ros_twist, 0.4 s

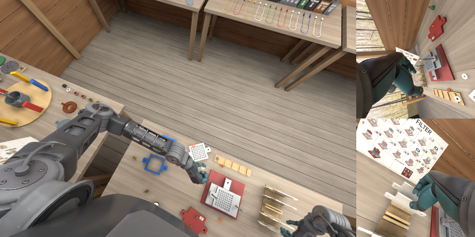R 181 -605 140, 0 0 -100, -100 -4 0, 24, tips 15 27 124, 21 67 125, 4 67 126, -12 66 122. L 231 -120 214, 42 -65 -64, 84 54 1, 29, tips 15 -16 124, 15 -77 125, 6 -44 74, -10 -41 66. Base. Camera 208 24 923, 30 15 -94, 44 -90 0

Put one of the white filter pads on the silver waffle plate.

right_twist: {linear: {x: 0.001, y: -0.003, z: -0.062}, angular: {x: 0.01, y: -0.02, z: 0.00}}
right_gripper: {position: 0.019}
right_thumb: {thumb_x: -0.001, thumb_y: 0.012, thumb_z: 0.001}
right_index: {index_x: 0.000, index_y: -0.010, index_z: 0.000}
right_middle: {middle_x: 0.000, middle_y: -0.015, middle_z: -0.003}
right_ring: {ring_x: 0.000, ring_y: -0.012, ring_z: 0.000}
left_twist: {linear: {x: 0.000, y: 0.000, z: 0.000}, angular: {x: 0.00, y: 0.00, z: 0.00}}
left_gripper: {position: 0.029}
left_thumb: {thumb_x: 0.000, thumb_y: 0.000, thumb_z: 0.000}
left_index: {index_x: 0.000, index_y: 0.000, index_z: 0.000}
left_middle: {middle_x: 0.000, middle_y: 0.000, middle_z: 0.000}
left_ring: {ring_x: 0.000, ring_y: 0.000, ring_z: 0.000}
cmd_vel: {linear: {x: 0.000, y: 0.000}, angular: {z: 0.000}}
